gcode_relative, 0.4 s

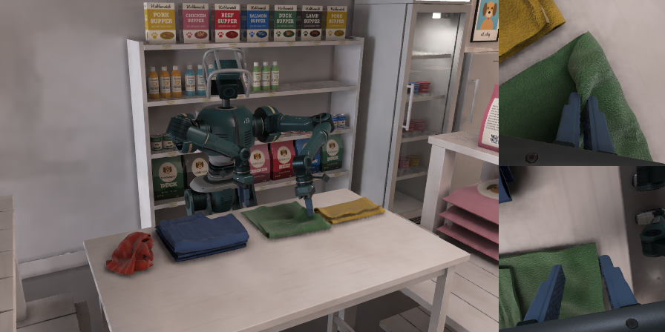R 347 -58 961, 13 1 -99, -99 0 -13, 40. L 564 135 958, 27 8 -96, 69 -71 13, 6. Base. Camera 1919 -830 1723, -84 43 -33, 45 89 1

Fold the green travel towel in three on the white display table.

T2 G91 G1 X10.0 Y-1.2 Z14.8 A7.3 B8.0 C2.1 S6.8
